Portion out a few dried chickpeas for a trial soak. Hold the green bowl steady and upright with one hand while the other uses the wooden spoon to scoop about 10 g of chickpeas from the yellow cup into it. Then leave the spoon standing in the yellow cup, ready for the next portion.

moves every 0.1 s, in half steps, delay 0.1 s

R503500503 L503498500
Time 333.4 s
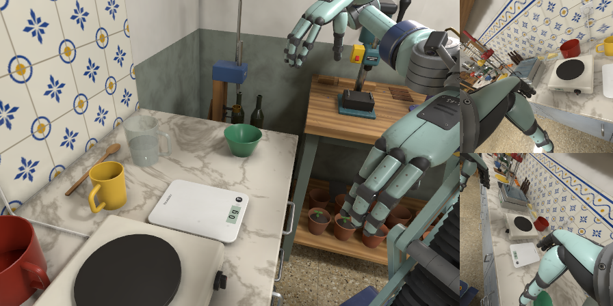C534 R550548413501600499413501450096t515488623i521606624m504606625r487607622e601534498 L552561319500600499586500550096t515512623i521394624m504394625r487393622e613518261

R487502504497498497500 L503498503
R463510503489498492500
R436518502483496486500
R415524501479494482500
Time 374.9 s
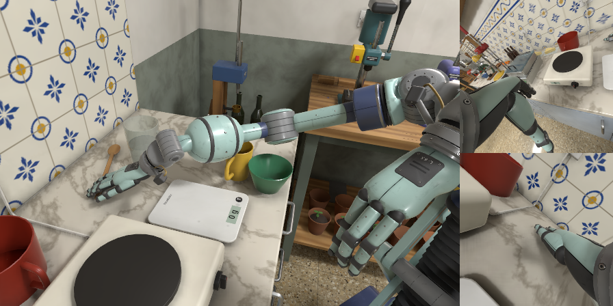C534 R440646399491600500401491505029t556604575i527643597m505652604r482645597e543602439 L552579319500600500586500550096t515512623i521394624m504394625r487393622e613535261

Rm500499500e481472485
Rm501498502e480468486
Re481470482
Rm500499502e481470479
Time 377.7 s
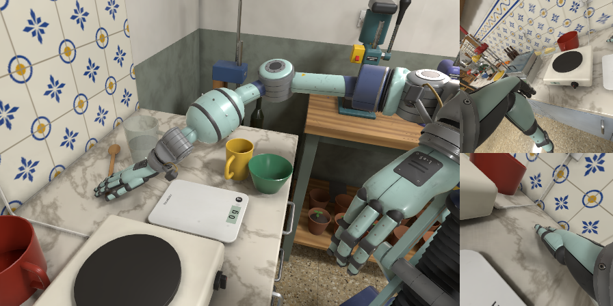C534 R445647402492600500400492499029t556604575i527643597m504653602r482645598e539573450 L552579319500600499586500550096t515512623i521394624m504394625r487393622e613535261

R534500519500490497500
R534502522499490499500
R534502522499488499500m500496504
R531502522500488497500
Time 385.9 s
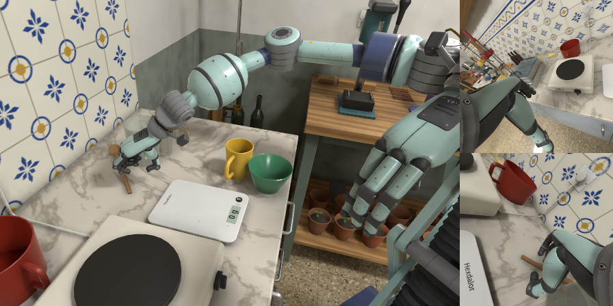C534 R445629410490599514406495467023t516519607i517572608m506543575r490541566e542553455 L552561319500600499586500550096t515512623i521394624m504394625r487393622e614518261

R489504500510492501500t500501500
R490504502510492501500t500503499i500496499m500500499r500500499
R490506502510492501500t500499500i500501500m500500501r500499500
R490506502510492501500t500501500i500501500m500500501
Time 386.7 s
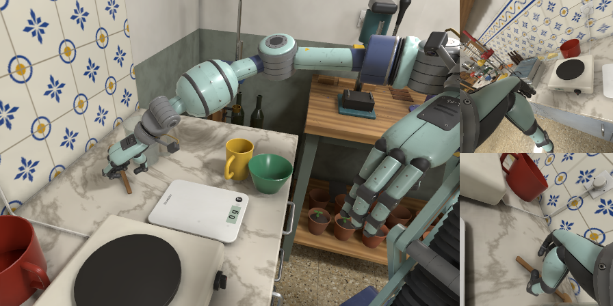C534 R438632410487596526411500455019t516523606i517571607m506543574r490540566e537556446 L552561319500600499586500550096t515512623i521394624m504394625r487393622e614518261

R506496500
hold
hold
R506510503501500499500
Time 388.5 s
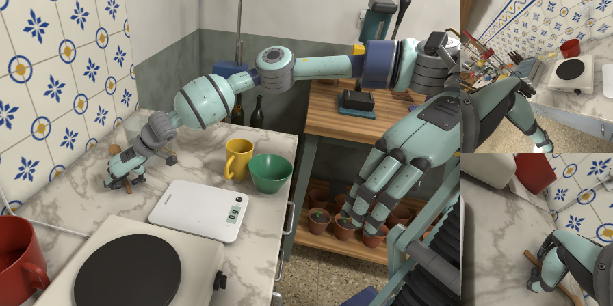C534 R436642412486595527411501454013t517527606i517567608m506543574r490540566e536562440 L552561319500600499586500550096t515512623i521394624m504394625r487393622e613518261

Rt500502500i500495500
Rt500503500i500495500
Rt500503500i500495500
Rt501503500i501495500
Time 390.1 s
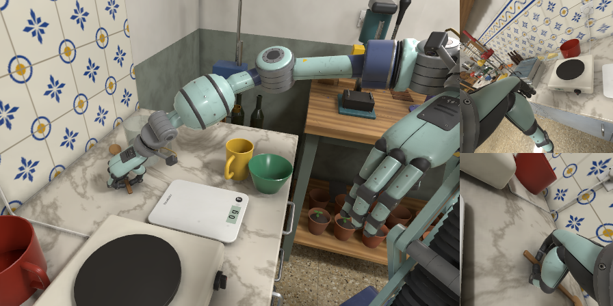C534 R436642412486595527411501454002t518533605i519557607m506544568r490540559e536562440 L552561319500600499586500550096t515512623i521394624m504394625r487393622e613518261

R511494489r500501500
R515494479
R520494469e487504459
R519492463500502500500
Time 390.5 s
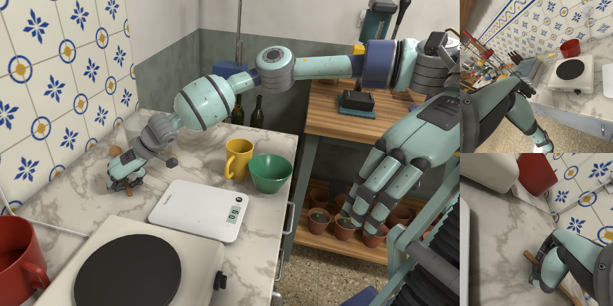C534 R437642409487595528411501454002t518533605i519557607m506544566r490542559e536562440 L552561319500600499586500550096t515512623i521394624m504394625r487393622e613518261

R518492459
R519494460500502500500
R522494460
R524496462501502501500
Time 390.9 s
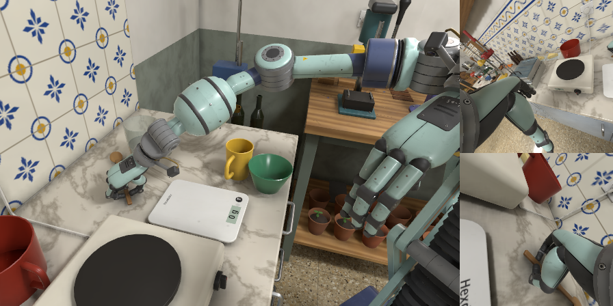C534 R439641400487595527411501455002t518533605i519557607m506544566r490542559e535560437 L552561319500600499586500550096t515512623i521394624m504394625r487393622e613517261

R524498462501504501500
R524498462
R522498463500502500500
R522500463e490508451
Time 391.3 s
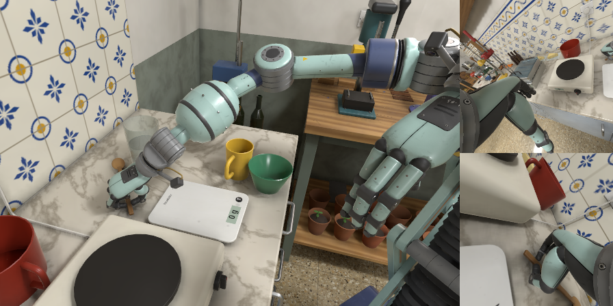C534 R443641391487595528410500457002t518533605i519557607m506544566r490542559e534559435 L552561319500600499586500550096t515512623i521394624m504394625r487393622e613517261

R520500469
R515498479500502500500t500501500m500500501
R514498489t500501500i500499500m500500501
Rt500499500i500501500m500500499
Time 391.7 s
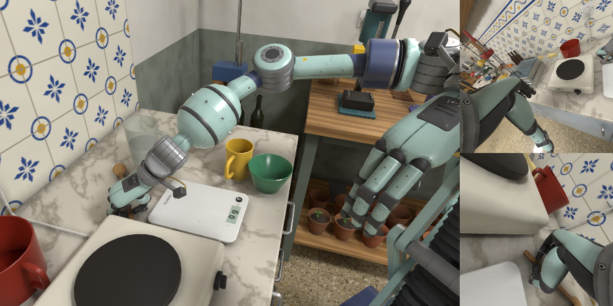C534 R445642384487595528409500458002t518533606i519557608m506544566r490542559e533559432 L552561319500600499586500550096t515512623i521394624m504394625r487393622e614518261

R506498503m500500499
Rt500498500
Ri500501500
Rt500497500i500503500
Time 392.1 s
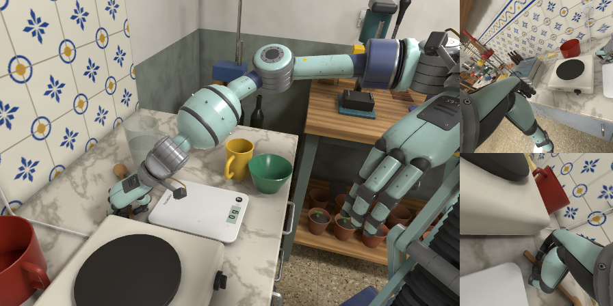C534 R445642384487595528409500458004t518532606i519558608m506544566r490542559e533559432 L552561319500600499586500550096t515512623i521394624m504394625r487393622e614518261

Rt500494501i499509500m500500503r500499502
Rt499491501i498511500m500499505r500499504
Rt499492501i498509500m500500506r500499505
Rt499496500i499505500m500500505r500500504
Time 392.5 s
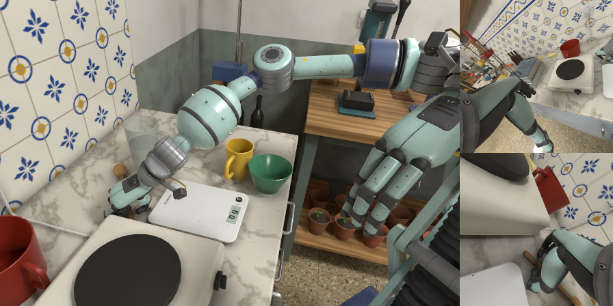C534 R445642384487595528409500458017t517524607i517568608m506544570r490541562e533559432 L552561319500600499586500550096t515512623i521394624m504394625r487393622e614518261

Rt500500499r500500503
Rt500501500
Rt500501500m500500501
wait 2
R507486501
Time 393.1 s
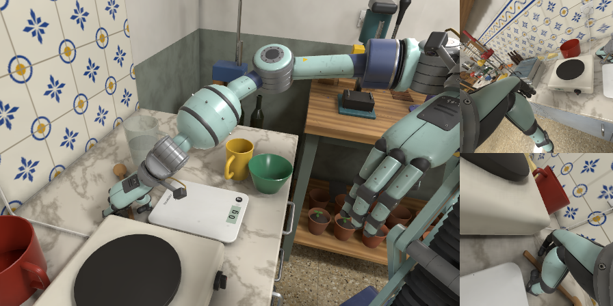C534 R445642384487595528409500458020t517522607i517571608m506544574r490540566e533559432 L552561319500600499586500550096t515512623i521394624m504394625r487393622e614518261

R506474506
R499470518
R492474534497500500500
R485484552
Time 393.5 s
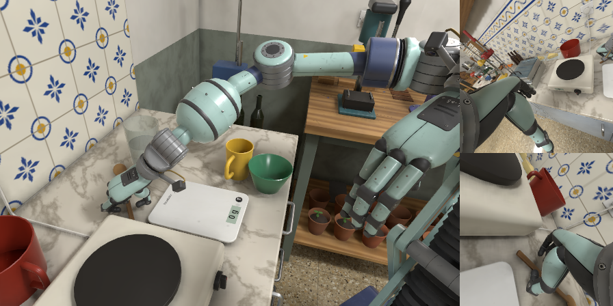C534 R444637387487595528409500458020t517522607i517571608m506544574r490540566e534557434 L552561319500600499586500550096t515512623i521394624m504394625r487393622e614518261

R481492562499500499500
R479496567499500499500
R479494564497500500500
R485494555497500500500
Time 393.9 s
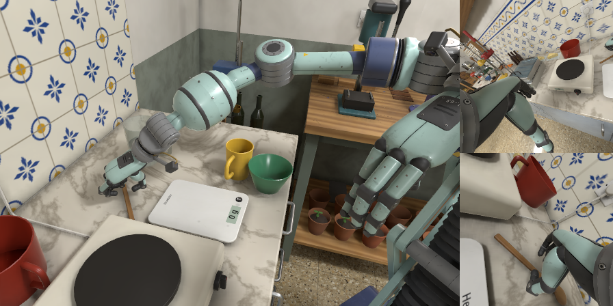C534 R439636400488596526409500458020t517522607i517571608m506544574r490540566e535557438 L552561319500600499586500550096t515512623i521394624m504394625r487393622e614518261

R491494544
R499496524
R506496508500500500500
hold
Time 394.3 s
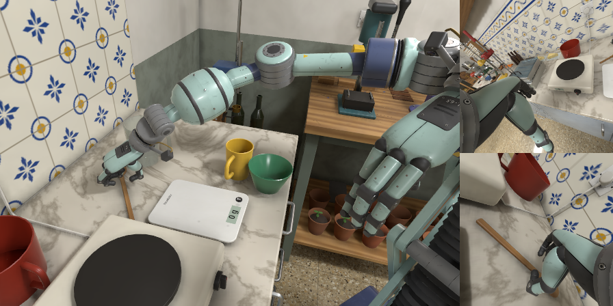C534 R435636407488596525409500458020t517522607i517571608m506544574r490540566e536559440 L552561320500600499586500550096t515512623i521394624m504394625r487393622e614518261

hold
hold
hold
R510508501
R509522503
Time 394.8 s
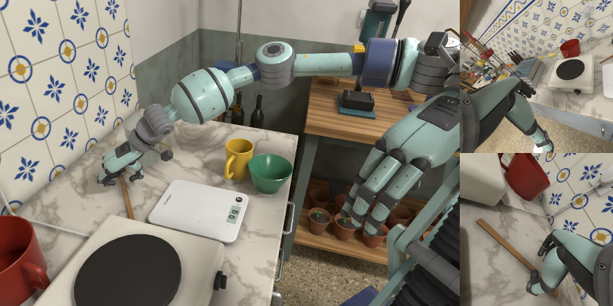C534 R435636407488596525409500458020t517522607i517571608m506544574r490540566e535559440 L552561319500600499586500550096t515512623i521394624m504394625r487393622e614518261

R507526504500502500500
R510522504
R511512503
R510500501
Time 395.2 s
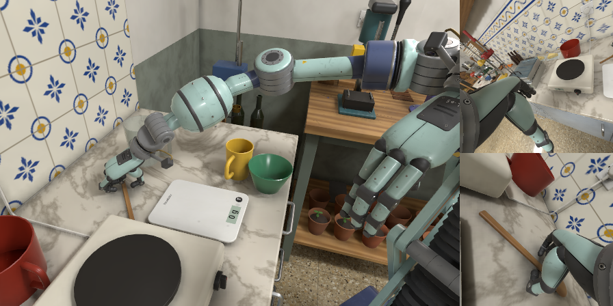C534 R435642408489596525409500459020t517522607i517571608m506544574r490540566e535562437 L552561319500600499586500550096t515512623i521394624m504394625r487393622e614518261

hold
Rt500502500i500498500
Rt501505500i501495500
hold
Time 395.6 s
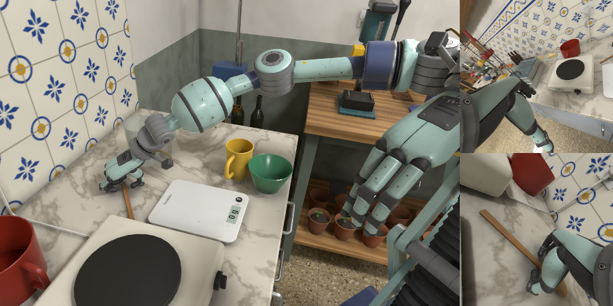C534 R435642408489596525409500458018t517523607i517570608m506544574r490540566e535563437 L552561319500600499586500550096t515512623i521394624m504394625r487393622e614518261

Ri500495500
Rt500502500i500495500
Ri501495500
Rt500502500i501495500
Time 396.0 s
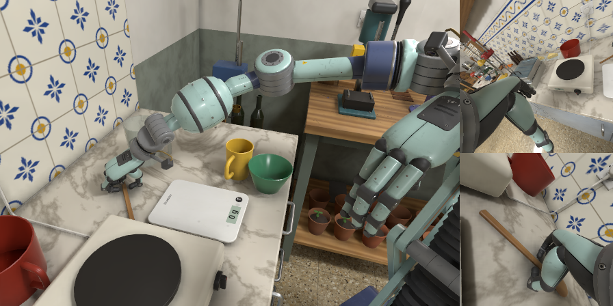C534 R435642408489596525409500459011t517528607i518564608m506544574r490540566e535563437 L552561319500600499586500550096t515512623i521394624m504394625r487393622e613518261

Rt500503500i500495500
Rt500504500i500495500
Rt500504500i500495501
Rt500504499i500495500
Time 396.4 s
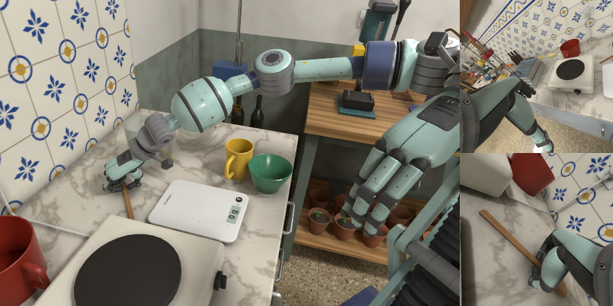C534 R435642408489596525409500459004t517532607i518558608m506544574r490540566e535563437 L552561319500600499586500550096t515512623i521394624m504394625r487393622e613518261

Rt500500499i500499500
Rt500501498i500498498m500500499
Rt501504498i501496497m500500497r500500497
Rt501505498i501495497
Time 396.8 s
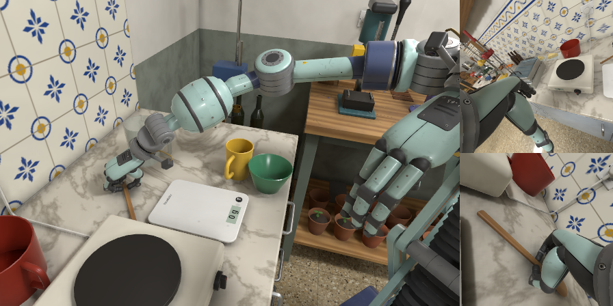C534 R435642408489596525409500459002t517533606i519556608m506544573r490540566e535563437 L552561319500600499586500550096t515512623i521394624m504394625r487393622e614518261

Rm500500497r500500497
Rt500504498i501494498m500500497r500500497
Rt500502499i501496498m500500497
Rt500501499m500500497r500500497
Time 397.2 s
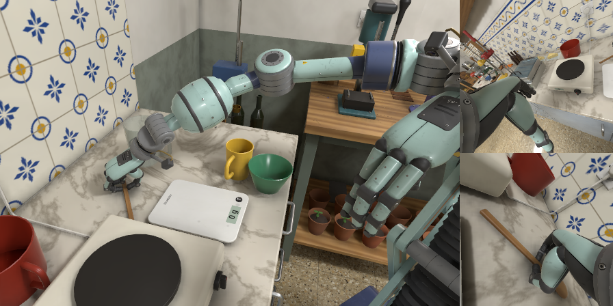C534 R435642408489596525409500459001t518534606i519557608m506544569r490540561e535563437 L552561319500600499586500550096t515512623i521394624m504394625r487393622e614518261

R510494501m500500497r500501498
R510486498i500496498e493502465
R510474498
R507460496
